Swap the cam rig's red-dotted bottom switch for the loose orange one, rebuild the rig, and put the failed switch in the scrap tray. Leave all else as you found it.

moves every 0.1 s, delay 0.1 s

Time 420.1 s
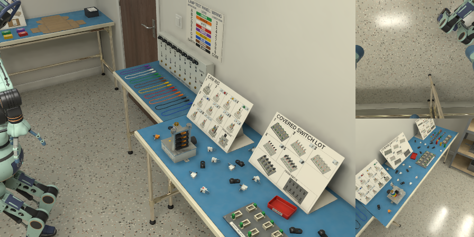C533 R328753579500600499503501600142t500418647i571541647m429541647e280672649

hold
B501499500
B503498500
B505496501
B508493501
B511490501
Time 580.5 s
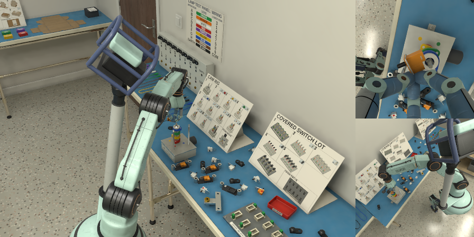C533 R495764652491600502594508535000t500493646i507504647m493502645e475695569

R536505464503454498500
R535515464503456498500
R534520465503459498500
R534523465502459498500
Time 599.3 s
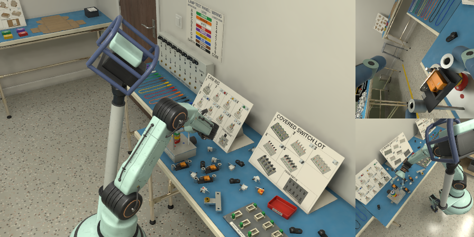C533 R502764649452533581517594472108t500448648i561528648m439527648e490689546

hold
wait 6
R501513499
R501527498
R501536499
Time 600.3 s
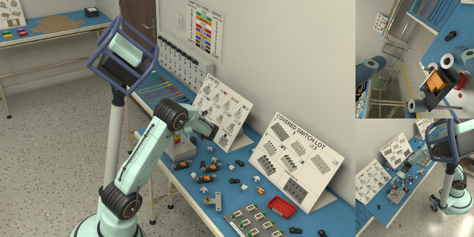C533 R503768649452533581517594472108t500448648i561528648m440527648e491690546

R500538499
R500539499
R500539500
R500534500
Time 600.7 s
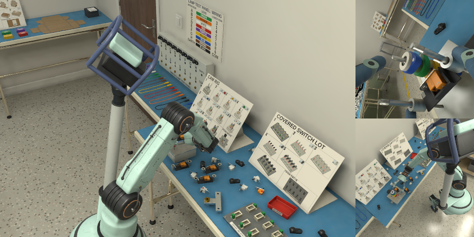C533 R503784649451533581517595472108t500448648i561528648m440527648e497697552

R500527501
R499514500
R499505500
hold
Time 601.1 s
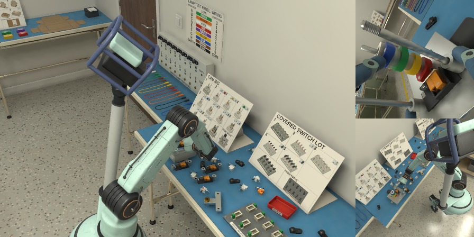C533 R503794649451533581517595472108t500447648i561528648m440527648e501704557

hold
hold
Ri484495501m517494501
Rt500494501i489498502m511498502
Rt500481501i501505501m498505502
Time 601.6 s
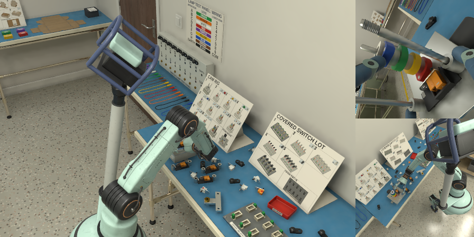C533 R503794649451533581517595472108t500448648i561528648m440527648e501704557

Rt500475500i510510499m490511500
Rt500476497i511511497m488511498
Rt500486497i508510497m492510497
Rt500494498i503505498m497506498
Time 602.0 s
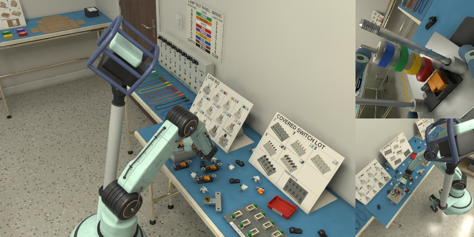C533 R502794649451533581517594472138t500424648i569536648m431536648e501704557

Ri500502500m500503500
hold
hold
hold
